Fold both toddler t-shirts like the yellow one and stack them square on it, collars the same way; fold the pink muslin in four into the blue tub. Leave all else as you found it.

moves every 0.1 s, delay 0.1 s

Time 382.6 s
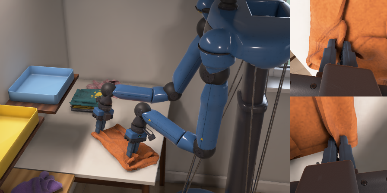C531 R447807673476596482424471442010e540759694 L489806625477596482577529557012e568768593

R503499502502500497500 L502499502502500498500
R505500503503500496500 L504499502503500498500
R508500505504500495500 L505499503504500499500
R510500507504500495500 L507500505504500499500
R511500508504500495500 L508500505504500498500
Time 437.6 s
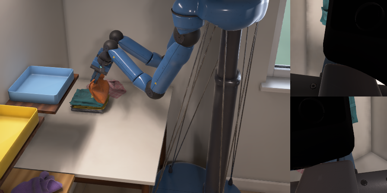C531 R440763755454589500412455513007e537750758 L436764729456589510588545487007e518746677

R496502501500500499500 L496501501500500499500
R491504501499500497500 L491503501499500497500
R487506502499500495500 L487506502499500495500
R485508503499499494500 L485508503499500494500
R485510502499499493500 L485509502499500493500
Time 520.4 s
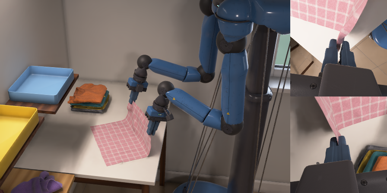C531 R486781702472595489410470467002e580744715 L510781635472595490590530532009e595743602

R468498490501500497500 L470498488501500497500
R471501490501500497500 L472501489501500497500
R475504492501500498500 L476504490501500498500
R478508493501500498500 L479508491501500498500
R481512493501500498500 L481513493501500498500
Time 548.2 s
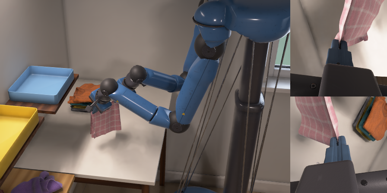C531 R470754667453580538447440560002e558740687 L447755643462580547560560447002e541740601

R489473499504493505500 L497473494504491505500
R488471499505492506500 L496471494504491505500
R488471500505492506500 L495471494504491505500
R488471500504492506500 L495470494504491506500
R487471500504492506500 L495470495505491506500
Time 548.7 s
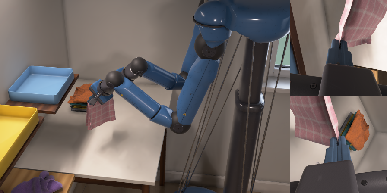C531 R464740666440571536446431548002e555739685 L445740640447572545561569462002e542741600

R487470499505493506500 L495470495505491506500
R487470499505493506500 L495470495504491506500
R487470499504492506500 L495470495503492505500
R488469499503492505500 L495469495503492505500
R488468499502493505500 L495467496503492505500
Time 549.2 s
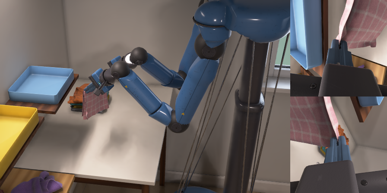C531 R457723666428562531448422534002e551737683 L442723637433562541558578478002e540740601

R488467499501493505500 L495467496502492505500
R488466499502493505500 L495467495502492505500
R487466498502493505500 L494467496502492505500
R486468498502493505500 L494467496501492505500
R486470499502493505500 L493469496501492505500
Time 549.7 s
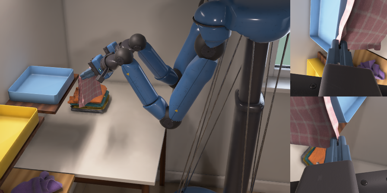C531 R450704665419554523451416524002e543733680 L439704635422553532553584490002e532738604

R485472499502493505500 L493472497502492505500
R483474500501494505500 L491474498502493505500
R479477500501494504500 L487477498501494503500
R475480500501494503500 L482480499501494502500
R471484502500495502500 L476484500501495502500
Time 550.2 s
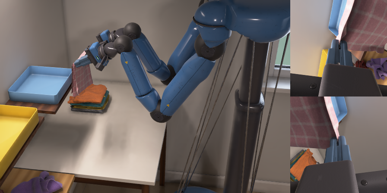C531 R439690665412546514456412516002e534728678 L433690633414546522547588499002e523733608

R468488503500496501500 L472488502500495501500
R470495503500497500500 L472495503
R473501504500499499500 L474502504500499499500
R475506504499500498500 L476506503500500498500
R477508503499499498500 L477507503500500498500
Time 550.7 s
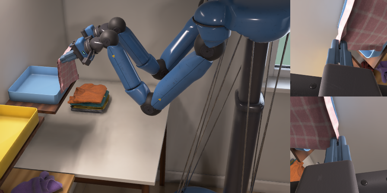C531 R423687666412547509455412514002e524721680 L418687634413547517548588502002e513726611

R479509503500499497500 L479509503499501497500
R482510503500500496500 L481510503499501496500
R483510503499500496500 L483510502500500496500
R484512502499499495500 L484512502500500495500
R485512502499499495500 L485512503499500495500
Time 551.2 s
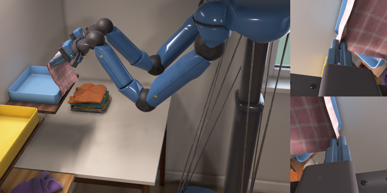C531 R410694668416554508448416515002e517715682 L406694636418554517555584500002e506721612

R485512502499500496500 L485512502499501496500
R485514503499500495500 L485514502499501496500
R485515502499499495500 L485515502499500495500
R485516502500499495500 L486516503499500494500
R485516503500499495500 L486516503499501495500
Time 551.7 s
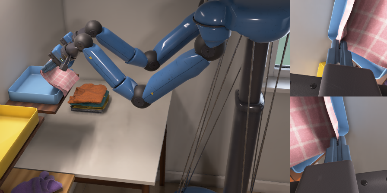C531 R401702669422562506440422515002e512710683 L397702637423562516563578498002e502716612

R486516503499500495500 L486516502500501495500
R487516502499500495500 L486516502500500495500
R487517502499499495500 L486516502499500495500
R487516502499499495500 L487516502499500495500
R487516502499499494500 L487517501499501495500
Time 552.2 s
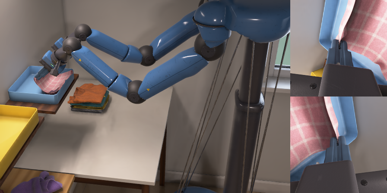C531 R394711670428569505433428516002e508705685 L390710639429569516569572497002e498712612

R487515502499500494500 L487516501499501495500
R488514502499500495500 L488514502499500495500
R489513502499499496500 L489512502500500495500
R490511502499499496500 L490511502500501496500
R490510502500500496500 L491510502499501497500
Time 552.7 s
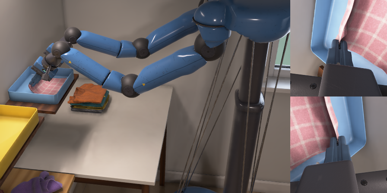C531 R387719671435576503426435516002e502696686 L382719639437576516576565496002e492705613

R490509501500500497500 L491509502499500497500
R491508501499499497500 L491509501500500496500
R491508501499499497500 L491508501500500496500
R492507501500500497500 L492506501499500497500
R494504501500500497500 L494504501499500498500
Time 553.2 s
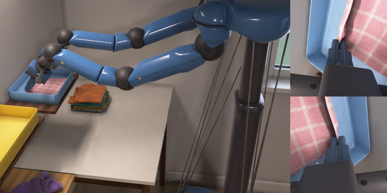C531 R381724672440580502421440516002e496684686 L377724640442580516580559494002e487697614

R497502501 L497503501500500498500
hold
hold
R500500500500500499500
R500500500
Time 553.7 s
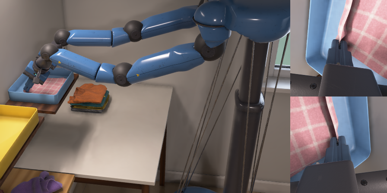C531 R380726672442581501420442516002e493673686 L376725641444581515582557494002e485693614

L500500500
hold
hold
R501499500500500500510 L500499500500501500510
R501498500499500501500
R501498500 L500498500499500501500
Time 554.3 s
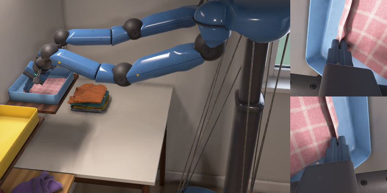C531 R380725672442582502420443516002e493673686 L375725641444581516582557494002e485693614

R501499500500501501504 L500498500499500501512
R501498500 L500498500500500501500
R501498500500500501503 L500498500500500501504
R500498500 L500499500500500501500
R500499500500500502500 L500499500501500502500
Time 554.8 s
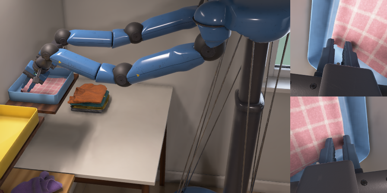C531 R380725672441580501421441517018e494678686 L375725640443581515581559493018e485693614

R498498501501500503500 L499499500501500502500
R497500501501500503500 L497499500500500503500
R495499500500500503500 L495498501500500503500
R494499500500500503500 L493499502501500503500
R492498501501501504500 L492498501501500504500
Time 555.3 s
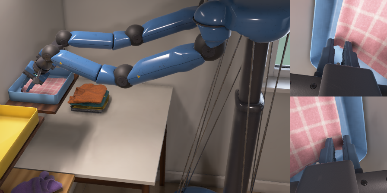C531 R379724673437578502424438517018e495680686 L374724641439578516578562494018e486694614

R492499502501501505500 L493498501500499505500
R494498501501500505500 L494499501500499505500
R496497501501500504504 L496497501501500505504
R498490500500500504500 L499490500501500504500
R501483500500501503508 L501483500501500503507
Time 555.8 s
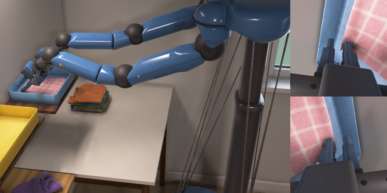C531 R375724673431572504429431516018e494679686 L370724641433572516573569495018e486695614

R503480500500501502500 L502480500
R504478499500500501507 L504479499500500501506
R505482499 L505480499
R506484499500500499506 L507485500500500498505
R509486499500500498500 L509487499499500497500
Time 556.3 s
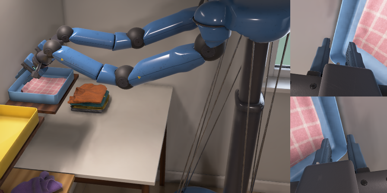C531 R376713673429570504432429517030e496684686 L371713641430570517570571495031e487696614

R511487498500500497505 L510487498499500498505
R512489498500499497500 L512488498500500498500
R513489498500499498503 L513489498500500497503
R512492498500500498500 L512492498
R509494498 L509494499500500499500
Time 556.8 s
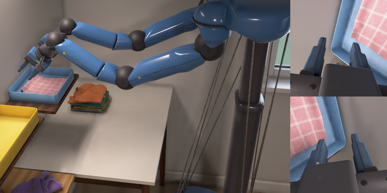C531 R382707672432573503428432516044e497687686 L377707640434573516574567495044e487697614

R505498499499500499500 L505497500
hold
R500500501
hold
hold
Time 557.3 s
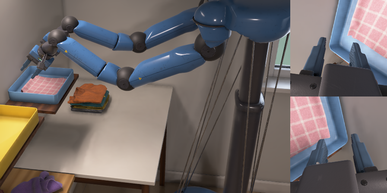C531 R385705672433574503427433517044e498689686 L380705640435574516574567495044e488698614

hold
hold
L501498499
R500499500
L500500500
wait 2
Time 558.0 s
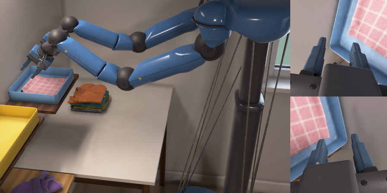C531 R385705672433574503427433517044e498689686 L380705640435574516574567495044e488698614

R499502499500500500494 L499502502500500500494
R497506499499500501483 L497505503500500500483
R494509499 L495508504500500501500
R492511499498501501473 L494511505500500501473
R493511498498501502500 L494512505500500501500
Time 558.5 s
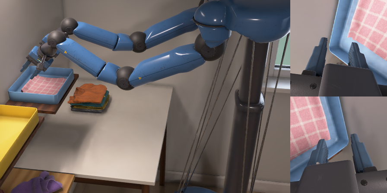C531 R383708671432574502428433518036e498688686 L378707641434574516574567495033e488697614

R494511498498500502487 L495511504500500501490
R495512499498500502500 L496511503500500501500
R495511500498500502500 L496512502500500502500
R496513500 L496513501
R496513500500500501500 L496513501
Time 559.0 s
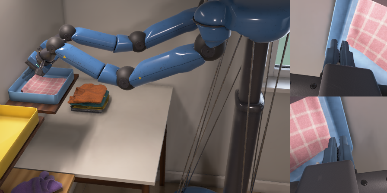C531 R379715671430571500430431521007e497688686 L375715643433572516572569495007e488698615

R496514500500500501500 L497514500500500501500
R497514500500500501504 L497514500501500501503
R497511501500500501504 L497512500501500501503
R497508501500500501504 L497508500500499501503
R496505501500500501504 L496506501500499501500
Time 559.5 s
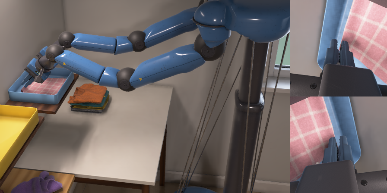C531 R377722671429570500431430521007e497687686 L373722643432571517571570495008e489699615

R495503501500500501497 L495502502500500502500
R495502501500500501500 L495502501
R495502501500501502500 L495502501500500501500
R494502501 L495502500500500502503
R495503500501500502500 L495503500500500502503
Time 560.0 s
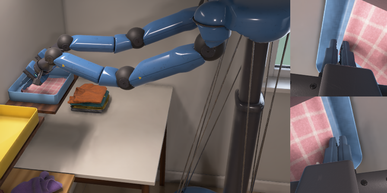C531 R374724671427568500433429521005e496684686 L370724644430570516570571496009e488697615

R496503501 L496504500501500502495
R497504500500500501500 L497503501
R498502501500500501500 L498503501500500501500
R499502500500500501500 L499501500
R500501500 L500501500
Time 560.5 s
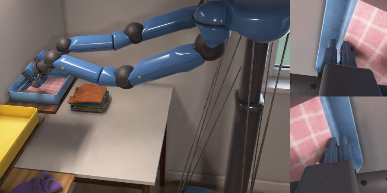C531 R372726672425567501435427521005e494678686 L368726644428567517568574496005e487696615

hold
hold
hold
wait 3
R501501500 L500501500
L500502500
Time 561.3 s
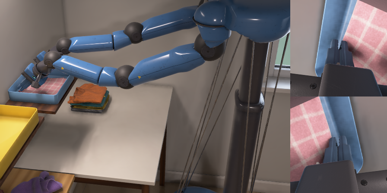C531 R372727672425566501435427521005e494678686 L368727644428567517568574496004e487696615

R500501500 L501502500
L501502500
R500500500 L500502500
L500501500
R501500500 L500501500
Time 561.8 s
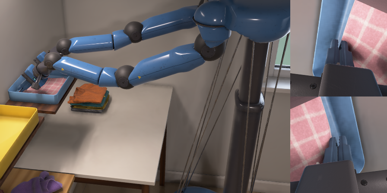C531 R372727672425566501435427521005e493676686 L368728644428567517568574496004e487696615

R501501500 L501502500
L501502500
R500500500 L500502500
hold
hold
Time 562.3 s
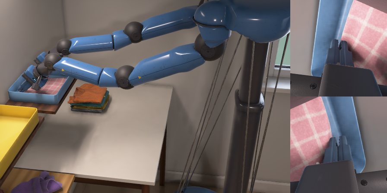C531 R372728672425566501435427521005e494677686 L368729644428567517567574496004e487697615

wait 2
R500501500
L500502500
R500501500
R500502500
R499502500
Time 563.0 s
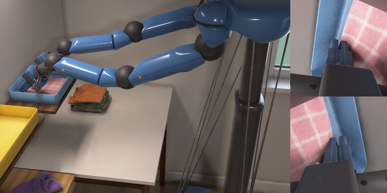C531 R372729672425566501435427521005e493676686 L368729644428567517567574496004e487697615

R499502500
L500502500
R500502500
hold
hold
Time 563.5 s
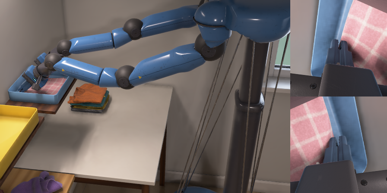C531 R372729672425566501436426521005e493673686 L368729644427567517567574496004e487697615

R500499500e502510500 L500499500
R501495500 L501494499
R501489500 L502488499
R503484500500500500504 L503482499500499500505
R505480500 L505480499
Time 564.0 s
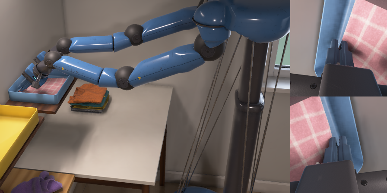C531 R372725672425566501435427521005e494680686 L368726644428567517568574496004e488697615

R507481500499500499509 L506479500500500500510
R507479499499500498500 L507479500500500499500
R508479499500500498506 L508479499500500498506
R509480498 L509480498500500498500
R511482498500500499509 L511481498500500498509
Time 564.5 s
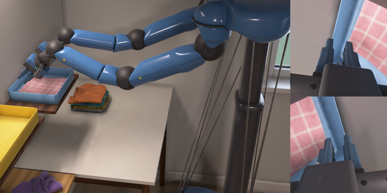C531 R376714671427568500434428521020e496686686 L372714643429569516569572497020e488698615

R514482498 L514483498
R517483497500500499508 L517484498500501499508
R521485496 L521485497
R524485496500499499508 L524484496500500500508
R528486496 L528486496
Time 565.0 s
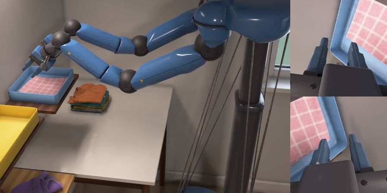C531 R386705670428569500432429521044e500693686 L381705642430570517570571496044e490701615

R530487495500500499505 L530487496500500499505
R526491496 L526490496
R520494497 L520494497
R511497498 L511497499
hold
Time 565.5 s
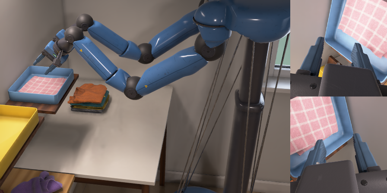C531 R399700668428570500432430521050e506702684 L395700640431570517571571496050e495709614

hold
hold
hold
hold
R500499500
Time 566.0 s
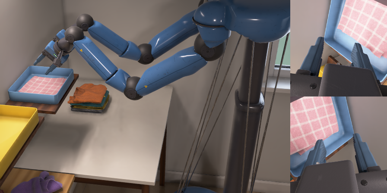C531 R399700668429570500431430521050e506703684 L395700640431570517571571496050e495709614

hold
hold
hold
R507499501500500500506 L507499497500500500506
R516498502500500501517 L515498494500500501516
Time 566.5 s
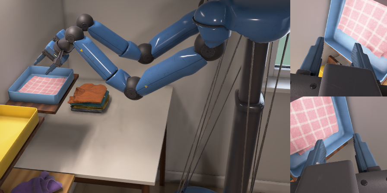C531 R399700668429570500432430521050e506702684 L395699640431570517571571496050e495709614

R524497501501500502500 L522497492500500502500
R528497501501501503519 L526497490500500503523
R530497502501501503500 L528497489500500503500
R530497502502500502511 L528498489500499502511
R529497502502500502500 L527498489500499502500
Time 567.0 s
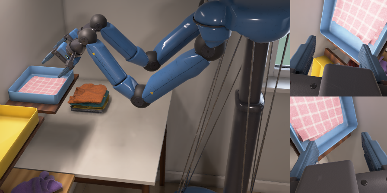C531 R415698669425566502435426520088e515714684 L410698634427567516567574497088e504719611

R528498502501500502506 L525498490500500502506
R523498502501500502500 L521498492500500502500
R518499501501501501500 L516498494500500502500
R510499500 L509499496
hold
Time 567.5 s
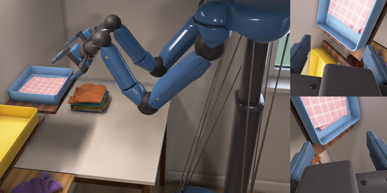C531 R426697670423564503438424519094e521720684 L420697630425564516564576497094e510724610

hold
hold
hold
hold
hold
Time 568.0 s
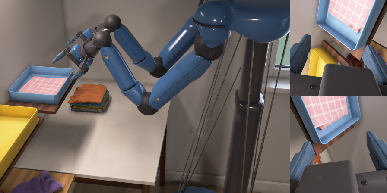C531 R426697670423564503437424519094e521720684 L420697630425564516565576497094e510724609

hold
R501500500
hold
hold
hold
R509504503501500500500 L509505498
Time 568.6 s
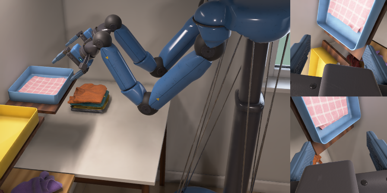C531 R426697670423564503437424519094e521720684 L420697630425564516565576497094e510724609

R519510506 L518510496
R528515509502499499500 L526515494499500499500
R535518512 L532518492
R537520513502500499500 L534520492499500499500
R536521513503500499500 L534521492499500499500
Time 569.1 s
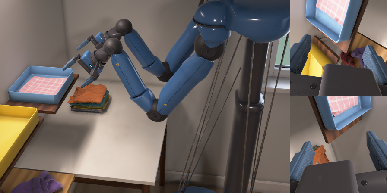C531 R440705675424565504437425517094e530728687 L433705627426565516565576496094e519731607

R536521512503500498500 L533521492499500499500
R535521512502500498500 L532520492499500499500
R529517510502500499500 L526517493499500499500
R521512508 L519512495499501499500
R511507504501500499500 L510506497
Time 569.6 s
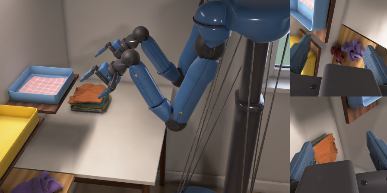C531 R458715681425566507435425513094e548738692 L449715623427566515566575495094e538740603

hold
R499500500
L499500500
hold
hold
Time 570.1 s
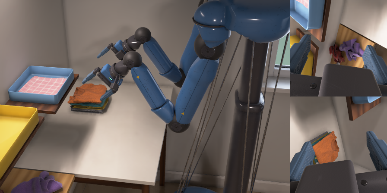C531 R459716682426567507435426513094e551739693 L451716623427567515567574494094e541741602

hold
L501500501
hold
hold
hold
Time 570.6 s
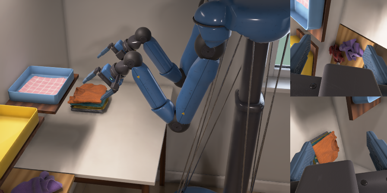C531 R459716682426567507435425513094e551739693 L451716623427567515567574494094e541741602

hold
hold
hold
hold
hold
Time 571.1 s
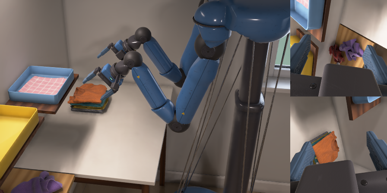C531 R459716682426567507435425513094e551739693 L451716623427567515567574494094e541741602

hold
hold
hold
hold
hold
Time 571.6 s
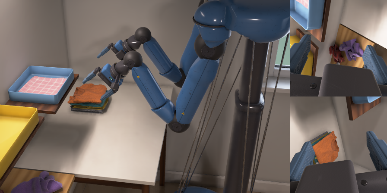C531 R459716682426567507435425513094e551739693 L451716623427567515567574494094e541741602

done
